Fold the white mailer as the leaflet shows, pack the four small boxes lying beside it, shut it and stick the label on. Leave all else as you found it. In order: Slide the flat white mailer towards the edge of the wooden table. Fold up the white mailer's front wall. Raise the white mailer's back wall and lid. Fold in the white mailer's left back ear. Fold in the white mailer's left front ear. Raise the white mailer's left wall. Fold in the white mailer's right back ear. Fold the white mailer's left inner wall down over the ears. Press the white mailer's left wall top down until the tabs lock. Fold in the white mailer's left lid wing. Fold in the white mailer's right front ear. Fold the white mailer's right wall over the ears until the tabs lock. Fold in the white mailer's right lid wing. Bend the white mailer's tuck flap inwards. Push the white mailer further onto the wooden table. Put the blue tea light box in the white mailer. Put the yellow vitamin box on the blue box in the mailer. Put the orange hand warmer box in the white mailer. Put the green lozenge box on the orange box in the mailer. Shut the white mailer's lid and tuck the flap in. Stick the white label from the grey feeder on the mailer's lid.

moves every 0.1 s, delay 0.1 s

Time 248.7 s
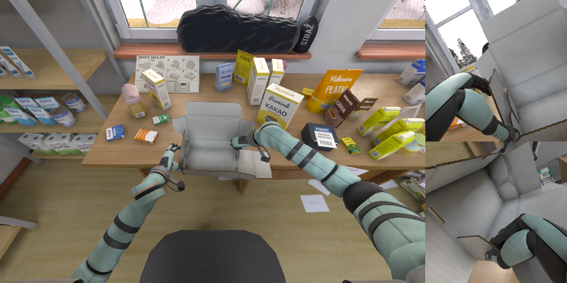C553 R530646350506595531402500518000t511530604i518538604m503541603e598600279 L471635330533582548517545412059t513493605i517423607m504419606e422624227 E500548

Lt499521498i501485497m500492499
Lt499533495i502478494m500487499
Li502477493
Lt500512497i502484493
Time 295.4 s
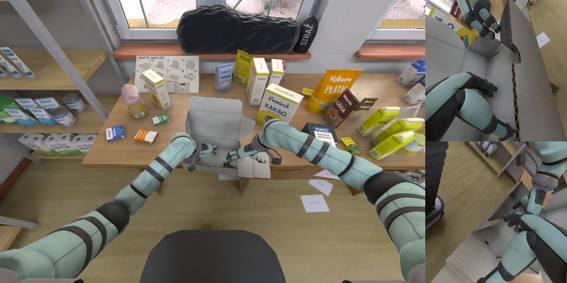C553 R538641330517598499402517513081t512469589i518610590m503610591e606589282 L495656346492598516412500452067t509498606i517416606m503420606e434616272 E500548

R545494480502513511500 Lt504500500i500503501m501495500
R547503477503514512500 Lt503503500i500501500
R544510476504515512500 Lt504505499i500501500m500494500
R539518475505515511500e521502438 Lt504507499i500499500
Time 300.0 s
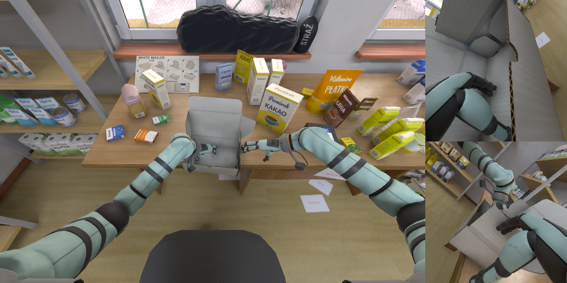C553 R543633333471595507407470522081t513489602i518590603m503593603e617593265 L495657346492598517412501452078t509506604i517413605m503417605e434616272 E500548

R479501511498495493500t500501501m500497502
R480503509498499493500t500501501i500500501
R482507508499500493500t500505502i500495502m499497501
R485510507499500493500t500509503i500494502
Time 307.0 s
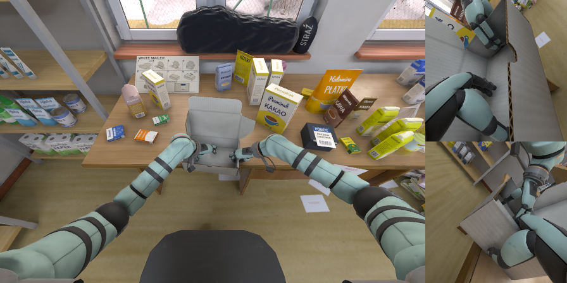C553 R531656339490599514402488517003t512535601i514550604m504552603e602599277 L495657347492598517412501452079t509506604i517413605m502417605e434616273 E500548

R496512502499500500500t502507497i502495498m500498499
R496509503499500498500t501499500i501500500m501500500
R496507503498500497500t501499500i500501500m500501500
R496504502499500497500t501499500i500502500m500502500
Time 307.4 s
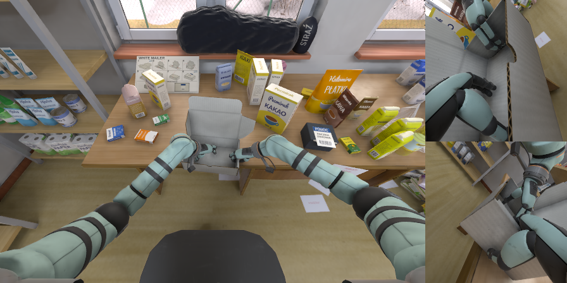C553 R531656339490599513402488517006t511533601i515551603m504552603e601600277 L495657347492598517412501452079t509507604i517413605m502417605e434616272 E500548

R496498502499500497500t501499500i500503500m500503500
R496496502499500497500t501498500i499504500m500504500
R497495501499500497500i500502500m500502500
R498495501i500500501m500499500
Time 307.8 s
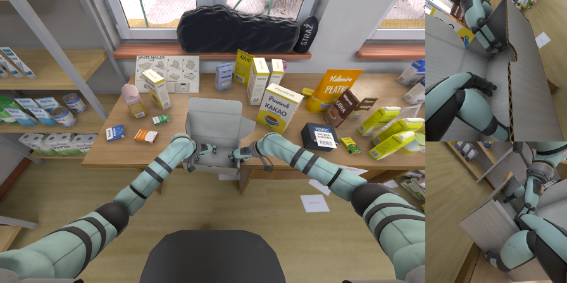C553 R530656338495599512402493517014t512528602i514554603m504556603e601599278 L495656346492598517412501452079t510507604i518413605m503417605e434616272 E500548

R498496501500500499500
Ri500499500m500498500
Rt500503499
hold
R499497501t500504499
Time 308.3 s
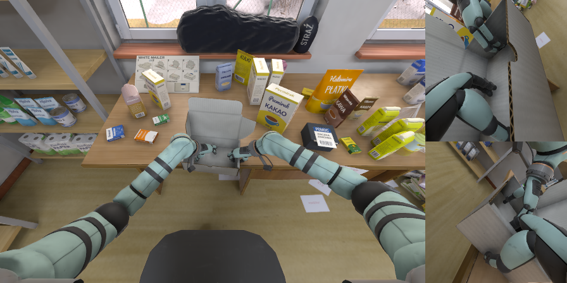C553 R530655338497599512402495517014t512527602i514553604m504554603e601598279 L495657346492598517412501453079t510507604i518413605m503417605e434616272 E500548

R499489501
R500480501t500505498
R499473500
R499469500t500505498
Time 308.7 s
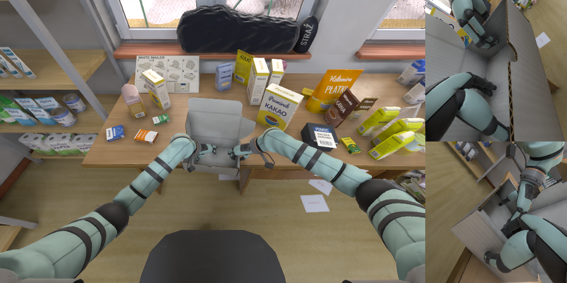C553 R530649338497599512402495517013t512528602i514553603m504554603e603596280 L495657346492598517412501453079t510507604i518413605m503417605e434616271 E500548

R499470501t500506498
R500476501499499500500
R504487504497499501500t500506498
R508497507494500502500t500493502i501503501m500502501
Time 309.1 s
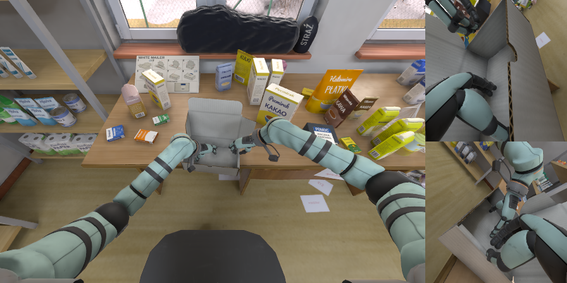C553 R530637339496599511401495516008t512533600i514553603m504554603e606590282 L495657346493598517412501452079t510507604i518413605m503417605e434616272 E500548

R510500508493500502500t500489504i501504501m500503502
R510501507494499502500t500488504i502505501m500503502
R506504504496500501500t500492502i502503501m500503501
R502507502i502502501m500502501
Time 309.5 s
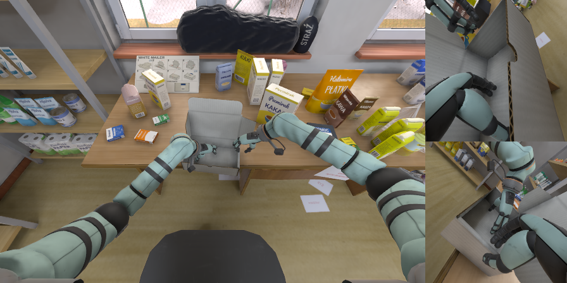C553 R534638341493600502402493516021t512523604i516557605m504557604e606588283 L495657346492598517412501453079t510507604i518413605m503417605e434616271 E500548

R500508501t501498501
R499508500
R500512500
R501514500
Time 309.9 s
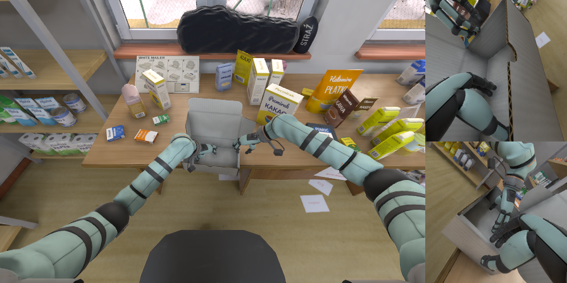C553 R534640342492600502402492517024t513520605i517558605m504557603e605589284 L495657346492598517412501452079t510507604i517413605m503417605e434616272 E500548

R502513500i500501500m500503504
hold
hold
R503505500m499505506
R502499500
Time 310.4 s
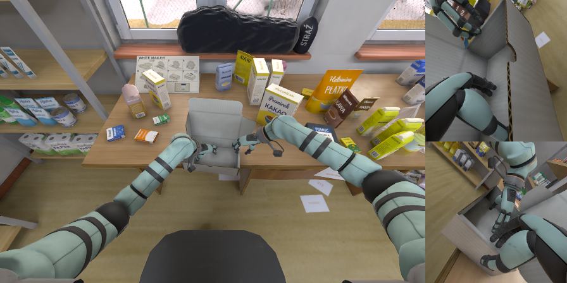C553 R534641342492600503402491517025t513520605i517559605m504556601e605590284 L495657347492598517412501452079t510506604i517412605m503416605e435616272 E500548

R501494501m499506506
R502490501t500497500i500502500m500508504
R508488503496505502500t500492500i500507500m500510500
R516490504493511504500t500486500i500513500m501511497
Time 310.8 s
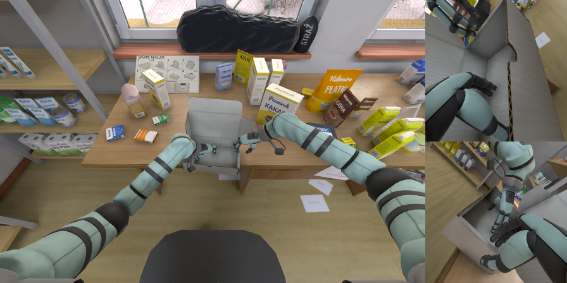C553 R535638341493600502402493517028t513520605i517559605m503562608e606588283 L495656346493598517412501453079t510507604i518413605m503417605e434616271 E500548

R520491504492513505500t500484500i500516500m501512497
R521491504492513505500
R521491505492513505500m500505499
R521492505492513505500i500502500
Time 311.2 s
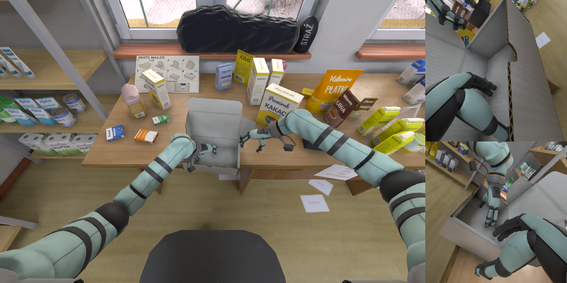C553 R543633342485599492407489536058t513505605i518575606m504575606e611585280 L495657346493598517412501453080t510507604i518413605m503417605e434616272 E500548

R520493506493513505500
R518493507492513505500
R515495509492513505500
R514497512492513505500
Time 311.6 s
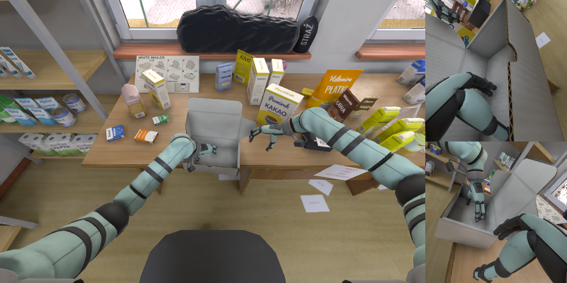C553 R551630344475596485418487555062t513502605i518577605m504577605e616583277 L495657346493598517412501453080t510507604i518413605m503417605e434616272 E500548

R511499515492513505500
R509500517493513505500
R506500518493512504500
R501499518494511504500
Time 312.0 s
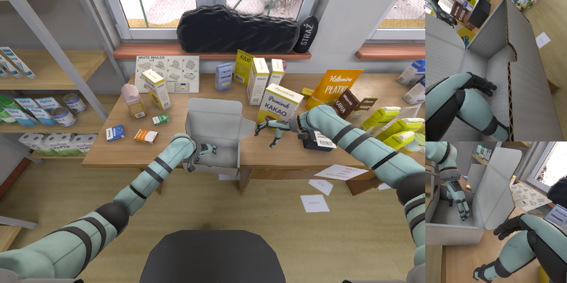C553 R557629350464591480431489572062t513502605i518577606m503577605e615583277 L495657346493598517412501453080t510507604i518413605m503417605e434616271 E500548

R489498517496507502500
R478498512
R477498497501500500500
R484499481
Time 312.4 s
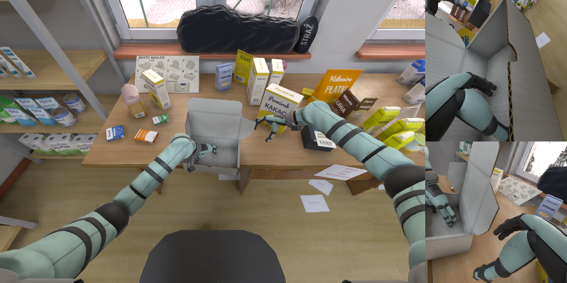C553 R552629357458588478440492579062t513502605i518577606m503577605e611583283 L495657346493598517412501453080t510507604i518413605m503417605e434616271 E500548

R490499474504499499500
R492498473507497497500
R489496476510495494500
R485494480512493491500i502499500
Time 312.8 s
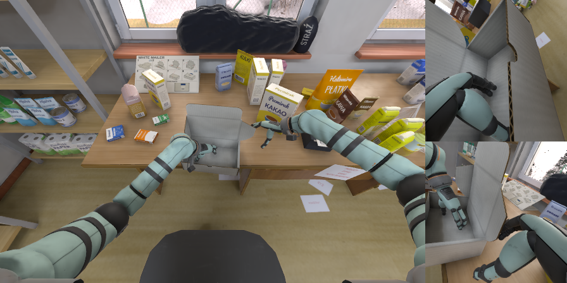C553 R547628347461590483438488578063t513502605i516577605m503577605e616583276 L495657346493598517412501453080t510507604i518413605m503417605e434616271 E500548

R482493486513493490500
R479493490514493491500
R478493496515492491500i503499500
R478494502514494491500i503501500
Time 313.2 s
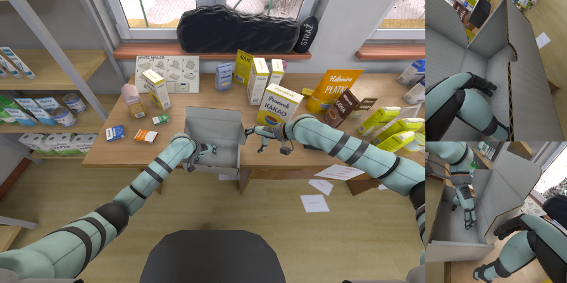C553 R541626341475597499429482569062t513502605i516575605m503577605e619581274 L495657346493598517412501453080t510507604i518413605m503417605e434616271 E500548

R478497510511500495500
R477499516507505499500i500501500
R478500522503507500500i499501500
R482500527501507500500m501503500
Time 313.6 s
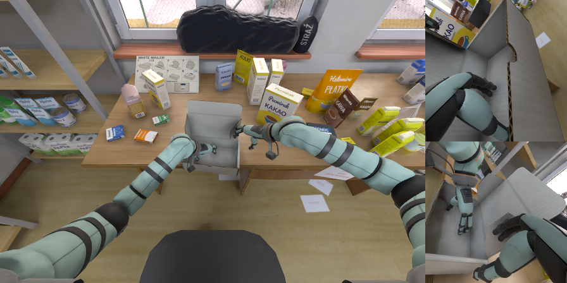C553 R532625345483597515427477565061t513502605i519576605m503574605e613586278 L495657346493598517412501452080t510507604i517413605m503417605e434616272 E500548

R488500530500505500500m501504500
R492500529
R496499519m500504500
Rm499505500
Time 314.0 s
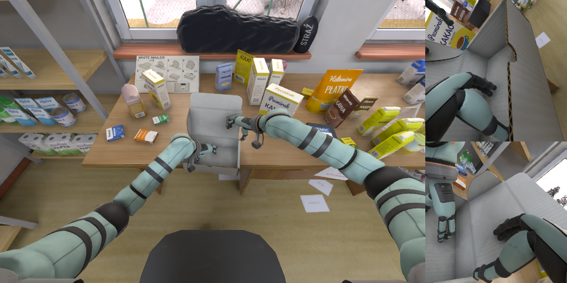C553 R526625356483597517432476569061t513502605i518577605m504574605e604588285 L495657346492598517412501452080t510507604i517413605m503417605e434616272 E500548

hold
R500500502m498507501
hold
Rm498508500
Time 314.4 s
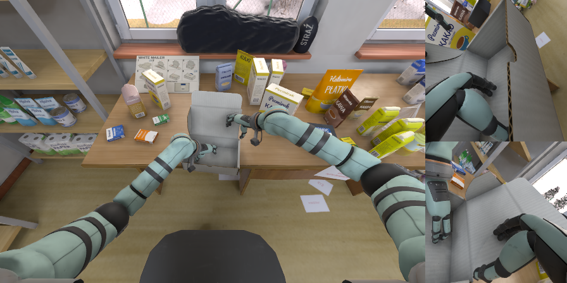C553 R526625358483597517432476569061t513502605i518577605m504574605e604588286 L495657346492598517412501452080t510507604i517413605m503417605e434616272 E500548

hold
hold
R502500488m499507500
R504500474
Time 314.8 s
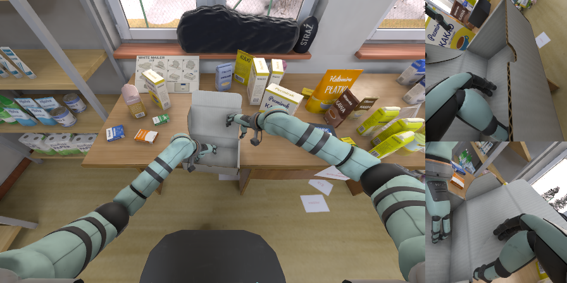C553 R526625358483597517432476569062t513502605i518577605m504576605e603588286 L495657346492598517412501452080t510507604i517413605m503417605e434616272 E500548

R506501468
R508499467m499500500
R510490470500500500500
R510479476t500501500i500498500
